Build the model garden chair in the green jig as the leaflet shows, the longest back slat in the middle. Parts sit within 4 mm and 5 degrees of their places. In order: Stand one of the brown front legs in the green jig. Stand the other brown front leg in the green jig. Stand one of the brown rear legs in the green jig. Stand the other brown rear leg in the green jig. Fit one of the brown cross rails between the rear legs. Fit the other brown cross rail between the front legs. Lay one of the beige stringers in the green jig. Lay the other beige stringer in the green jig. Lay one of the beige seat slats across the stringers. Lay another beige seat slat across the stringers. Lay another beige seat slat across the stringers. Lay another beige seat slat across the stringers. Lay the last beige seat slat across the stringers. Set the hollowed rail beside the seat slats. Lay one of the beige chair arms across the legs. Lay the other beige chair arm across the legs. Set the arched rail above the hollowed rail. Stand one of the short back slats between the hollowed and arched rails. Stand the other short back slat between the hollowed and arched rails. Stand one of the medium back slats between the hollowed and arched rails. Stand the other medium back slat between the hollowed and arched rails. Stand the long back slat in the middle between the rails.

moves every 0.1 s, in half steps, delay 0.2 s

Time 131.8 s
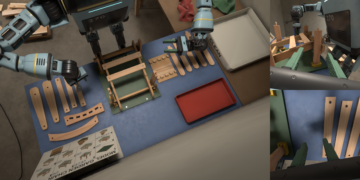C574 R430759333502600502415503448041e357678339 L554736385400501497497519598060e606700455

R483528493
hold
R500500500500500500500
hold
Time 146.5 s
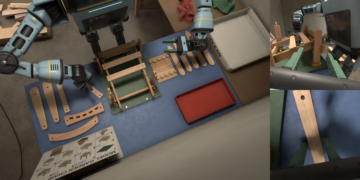C574 R436778336500600500438500421045e367688333 L554736385400501497497519598060e605700455

R500500500500500500460
R500500500500500500460
R500500500500500500468
R500496500
R500480500
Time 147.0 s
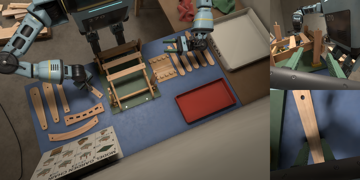C574 R436778336500600500438500421031e367688333 L554736385400501497497519598060e605700455

R502460501e495476502
R508438501e497466501
R516422504e500462500
R524410505e510458497
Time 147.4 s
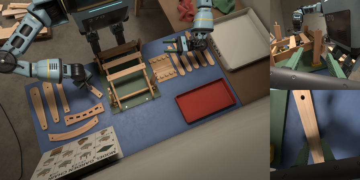C574 R436774336501600500438500421031e366686333 L554736385400501497497519598060e605700455

R532406507500498500500
R540410508504488502500
R544420509506478500500
R538438507507474499500
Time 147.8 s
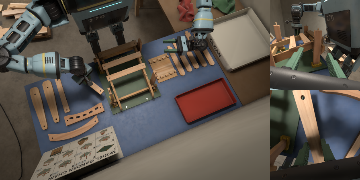C574 R441755337501600499438500421031e367677333 L554736385400501497497519598060e605700455

R527460507507476499500
R514480503505486498500
R506494500503496499500
hold
